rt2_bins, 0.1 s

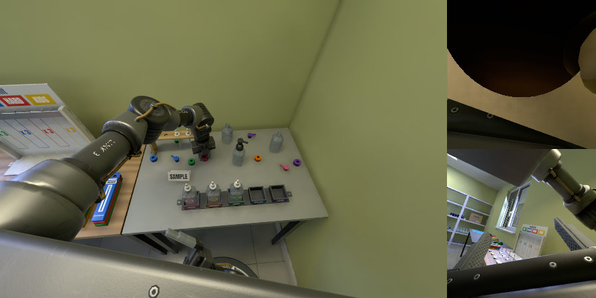R 155 172 264, 14 85 50, 78 -41 47, 110. L 629 189 16, 0 0 -100, 48 -88 0, 34. Base. Head 9 51. Camera 125 12 720, 63 10 -77, 15 -99 0

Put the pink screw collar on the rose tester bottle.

0 128 128 128 128 128 128 0 128 128 133 128 128 128 186 128 128 128 128 128
